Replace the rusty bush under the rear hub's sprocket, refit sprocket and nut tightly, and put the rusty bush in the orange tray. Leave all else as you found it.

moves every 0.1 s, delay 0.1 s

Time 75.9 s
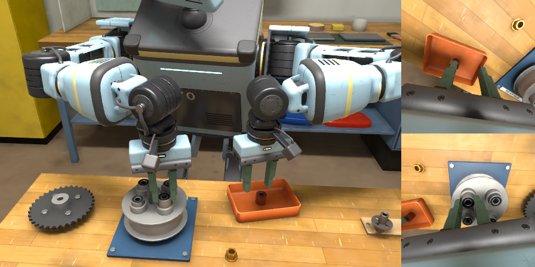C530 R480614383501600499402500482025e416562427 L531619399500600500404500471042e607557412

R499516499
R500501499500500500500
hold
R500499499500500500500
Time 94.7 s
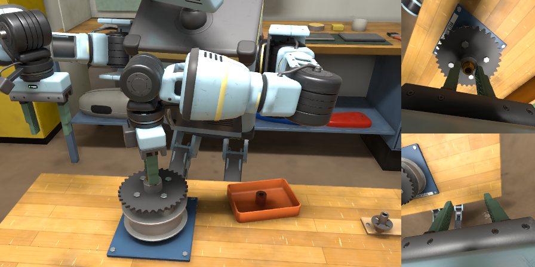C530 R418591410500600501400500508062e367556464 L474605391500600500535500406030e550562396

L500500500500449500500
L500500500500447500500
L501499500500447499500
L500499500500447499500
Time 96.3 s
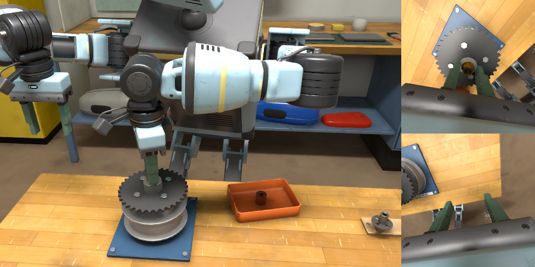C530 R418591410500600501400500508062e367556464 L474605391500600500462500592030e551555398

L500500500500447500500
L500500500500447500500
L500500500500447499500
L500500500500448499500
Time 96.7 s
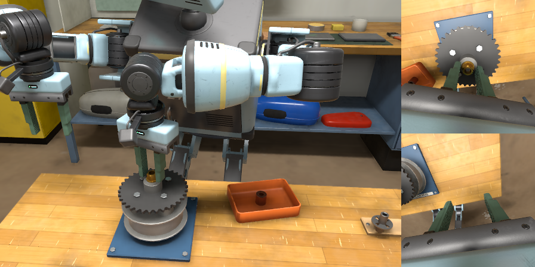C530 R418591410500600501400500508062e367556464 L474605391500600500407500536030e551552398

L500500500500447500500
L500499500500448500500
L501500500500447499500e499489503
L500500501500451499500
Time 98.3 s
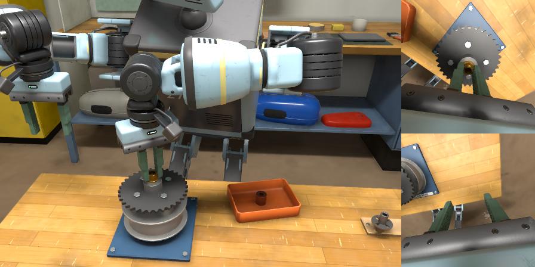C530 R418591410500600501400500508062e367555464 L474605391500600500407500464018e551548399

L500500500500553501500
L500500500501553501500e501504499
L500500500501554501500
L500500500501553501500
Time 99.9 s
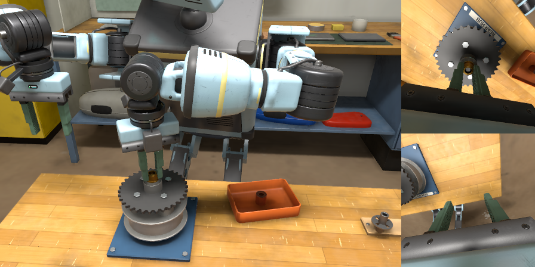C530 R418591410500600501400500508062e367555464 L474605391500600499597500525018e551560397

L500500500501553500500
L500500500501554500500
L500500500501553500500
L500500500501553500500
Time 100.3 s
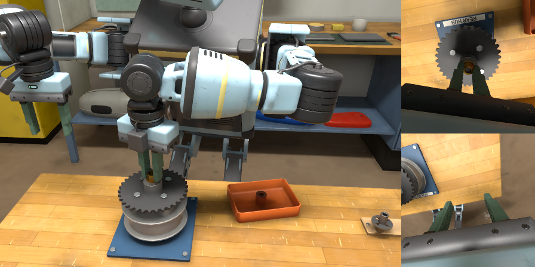C530 R418591410500600501400500508062e367555465 L474605391500600499585500447018e551561397

L500500500500553500500
L500500500500550500500
L500500500500531500500
L500500500500511500500
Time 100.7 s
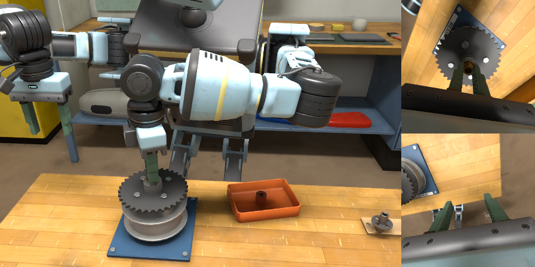C530 R418591410500600501400500508062e367555465 L474605391500600500526500403018e550563396

hold
hold
L500500500500499500512
hold
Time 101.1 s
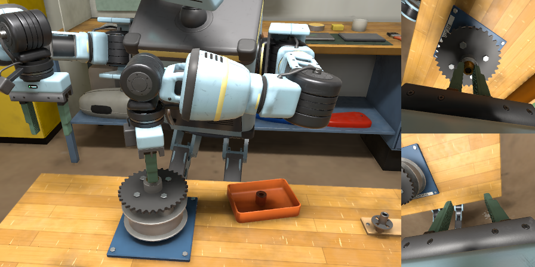C530 R418591410500600501400500508062e367555465 L474605391500600500522500402018e550563396

hold
hold
L500499500500497500500
L500500500500478500500
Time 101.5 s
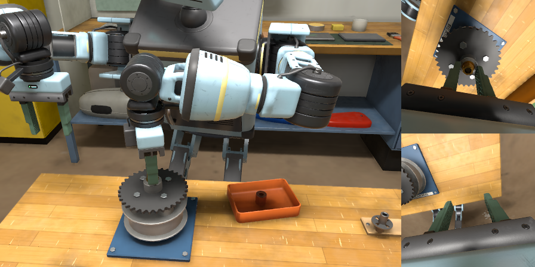C530 R418591410500600501400500508062e367555465 L474605391500600500523500403030e550563396

L500500500500458500500
L500500500501449500500e500495500
L500500500501448500500
L500500500500447499500
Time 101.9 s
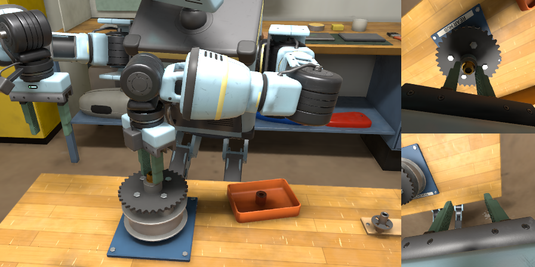C530 R418591410500600501400500508062e367556464 L474605391500600500582500443030e551562396

R500498500499500500500 L500498500500447499500
R500500500 L500500500500447500500
L500501500500447500500
L500501500500447500500e501493500
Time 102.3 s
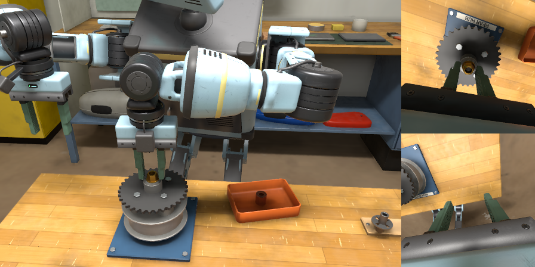C530 R418591410500600500400500508062e367556464 L474605391500600500598500520030e550560397

L500500500500448500500
L500499500500448500500
L500501500501448500500
L500500500501447500500
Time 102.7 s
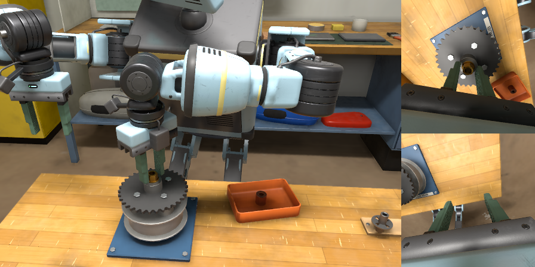C530 R418591410500600500400500508062e367556465 L474605391500600500562500578030e551558397

L500500500500447499500
L500500500500447499500
L500500500500448500500e500493501
L500500500500448500500
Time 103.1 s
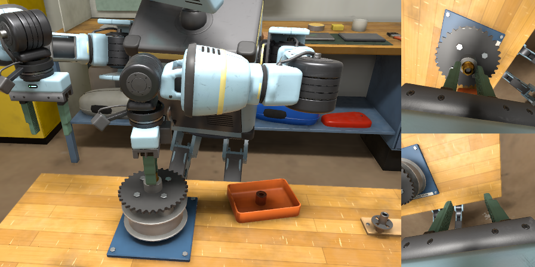C530 R418591410500600500400500508062e367556465 L474605391500600500487500599030e551557397

L500500500500447500500
L500501500500447499500
L500499500500447499500e499491502
L500499501500448500500
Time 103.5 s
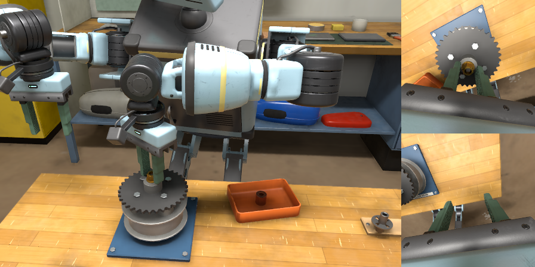C530 R418591410500600500400500508062e367555465 L474605391500600500419500559030e551554398

L500500501500448500500
L500500500500447499500
L500500499500447499500e499490503
L500500500500447500500
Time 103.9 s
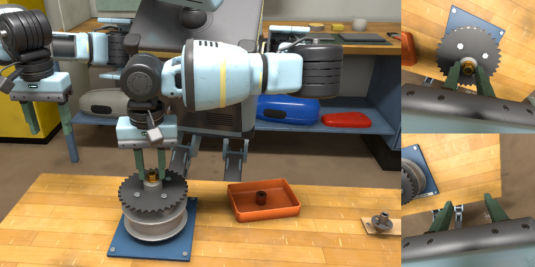C530 R418591410500600500400500508062e367555465 L474605391500600500404500473030e551549399

L500500500500451500500
L500500500501470500500
L500500500500489500500
hold
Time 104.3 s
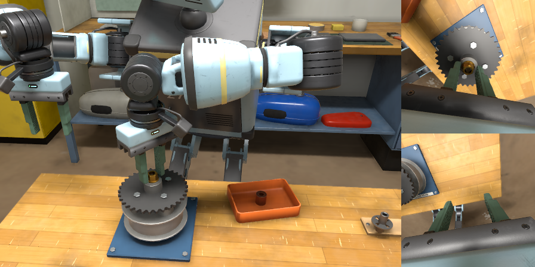C530 R418591410500600500400500508062e367555465 L474605391500600500427500432030e551547399

L500500500500500500470
hold
hold
hold
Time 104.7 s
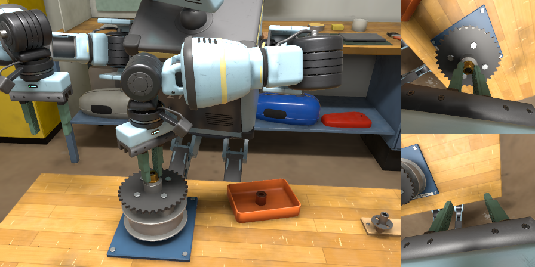C530 R418591410500600500400500508062e367555465 L474605391500600500427500432018e551547399

L500500500500504500500
L500500500500523500500
L500500500500543500500
L500500500500551500500
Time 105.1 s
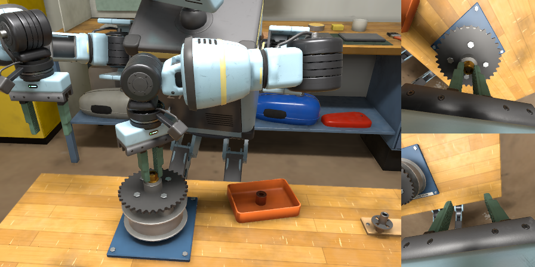C530 R418591410500600500400500508062e367555465 L474605391500600500413500452018e551548399

L500500500500552501500
L500500500500553501500e502504499
L500500500500552501500
L500500500500552501500
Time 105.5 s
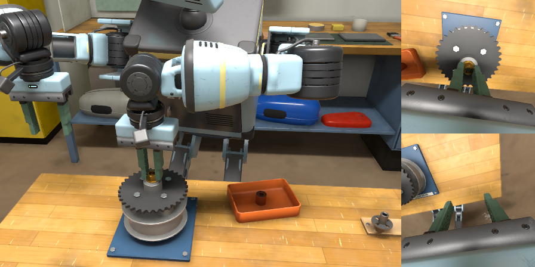C530 R418591410500600500400500508062e367556465 L474605391501600500404501529018e551551398

L499500500500553501500
L499500500500553501500
L499500500501553501500
L499500500501552501500
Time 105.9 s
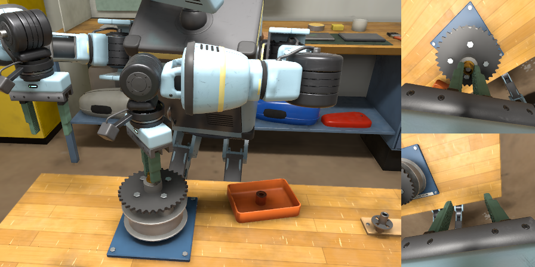C530 R418591410500600500400500508062e367556465 L474605391501600499454501589018e551554398

L499500500501553501500
L499500500501553501500e500504499
L499500500501552501500
L499500500501552501500
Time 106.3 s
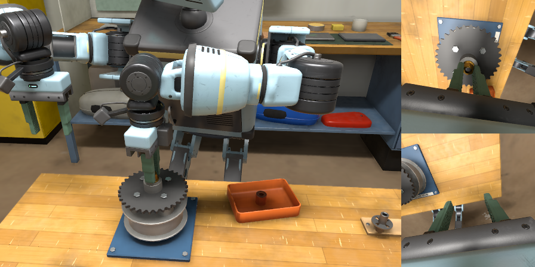C530 R418591410500600500400500508062e367555465 L474605391501600499532501595018e551557397

L499500500501553501500
L499500500502553501500
L499500500502552501500
L499500500502553500500
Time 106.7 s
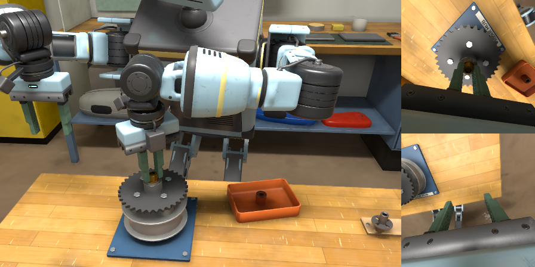C530 R418591410500600500400500508062e367555465 L474605391500600499590500543018e551559397

L500500500501553500500e501501500
L500500500501552500500
L500500500501553500500
L500500500501553500500
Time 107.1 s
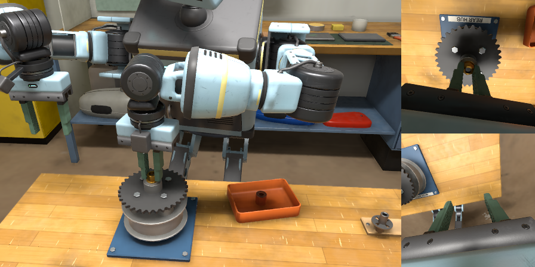C530 R418591410500600500400500508062e367555465 L474605391500600499589500455018e551561397

L500500500501553500500
L500500500501552500500
L500500500501550500500
L500500500501531499500
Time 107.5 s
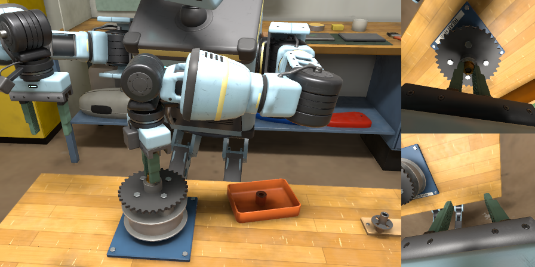C530 R418591410500600500400500508062e367555465 L474605391500600499539500408018e551563396

L500500500501510499500
hold
hold
L500500500501500499512
hold
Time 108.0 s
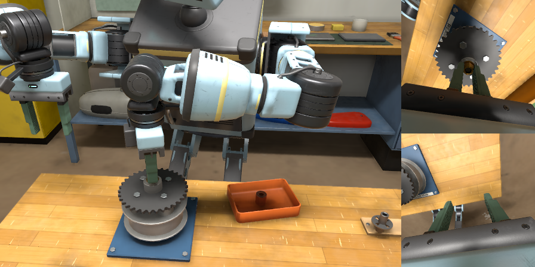C530 R418591410500600500400500508062e367555465 L474605391500600500522500403018e550563396

hold
L501500500500500500500
L501500500500488500500
L500500500500467500500
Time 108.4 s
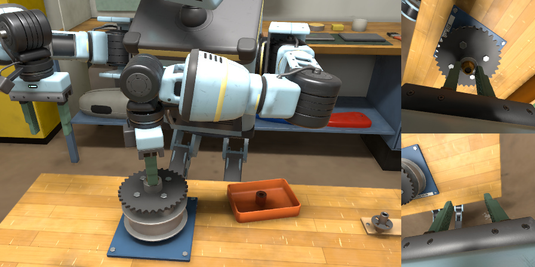C530 R418591410500600500400500508062e367555465 L474605391500600500522500403030e550563396

L500500500500452499500
L500500500500447499500
L500500500500447500500
L500500500500447500500
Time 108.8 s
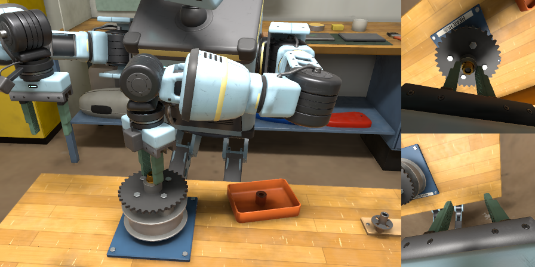C530 R418591410500600500400500508062e367555465 L474605391501600500576499435030e550563397

L500500500500448500500
L500500500500448500500e501495500
Re500500500 L500500500500448500500
L500499500500447500500
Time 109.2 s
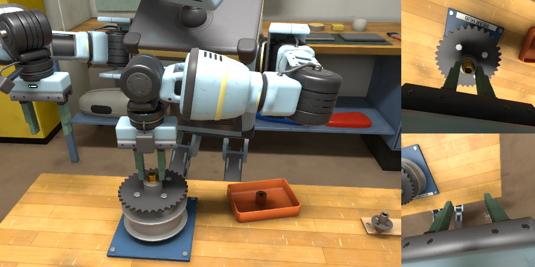C530 R418591410500600500400500508062e367555465 L474605391500600500600500509030e550561397

L500498500500447500500
L500502501501447500500
L500500500500448500500
L500500500500447499500
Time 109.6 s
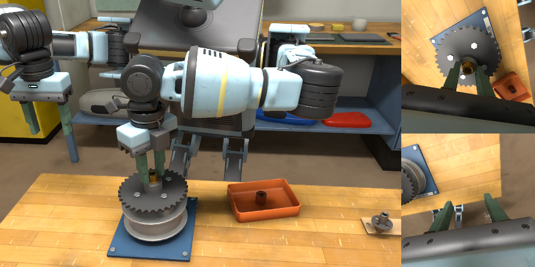C530 R418591410500600500400500508062e367555465 L474605391500600500563500578030e551559397

L500500500500447499500
L500500500500448500500
L500500500500447500500
L500500500500447500500
